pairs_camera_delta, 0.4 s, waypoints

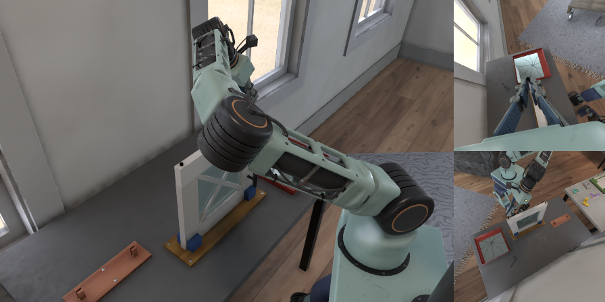R 69 -164 1060, 38 34 86, 77 41 -50, 9. Base. Camera 934, 2 -79 -61

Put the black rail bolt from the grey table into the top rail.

position x=+0 y=+8 z=+7 grip=-9 | base forward=+0 left=+0 turn_left=+0.0
